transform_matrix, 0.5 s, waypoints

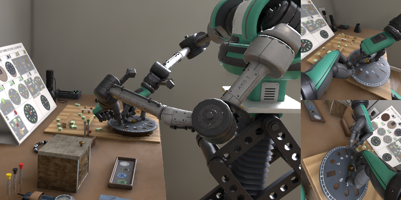R 384 -118 811, 1 1 -100, 88 48 1, 10, tips 17 29 107, 18 63 108, 7 45 63, -10 42 56, -22 42 51. L 434 -50 841, -45 -36 -82, -62 78 0, 0, tips 15 -41 124, 17 -52 126, 7 -44 69, -10 -41 61, -21 -40 55. Base. Camera 386 1011 1206, -5 -97 -26, -99 3 10
right matrix: -0.478 0.878 0.013 0.384 0.878 0.478 0.006 -0.118 -0.001 0.014 -1.000 0.811; gripper: 0.010; thumb: 0.017 0.029 0.107; index: 0.018 0.063 0.108; middle: 0.007 0.045 0.063; ring: -0.010 0.042 0.056; little: -0.022 0.042 0.051
left matrix: -0.637 -0.623 -0.454 0.434 -0.510 0.782 -0.358 -0.050 0.578 0.004 -0.816 0.841; gripper: 0.000; thumb: 0.015 -0.041 0.124; index: 0.017 -0.052 0.126; middle: 0.007 -0.044 0.069; ring: -0.010 -0.041 0.061; little: -0.021 -0.040 0.055
base: 0.000 0.000 0.000

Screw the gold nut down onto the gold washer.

right matrix: -0.475 0.880 0.011 0.384 0.880 0.475 0.005 -0.118 0.000 0.012 -1.000 0.812; gripper: 0.000; thumb: 0.019 0.040 0.101; index: 0.020 0.052 0.102; ring: -0.011 0.042 0.056
left matrix: -0.637 -0.625 -0.453 0.432 -0.512 0.781 -0.358 -0.052 0.577 0.004 -0.817 0.831; thumb: 0.016 -0.045 0.122; index: 0.018 -0.047 0.124; ring: -0.010 -0.041 0.062; little: -0.021 -0.040 0.056
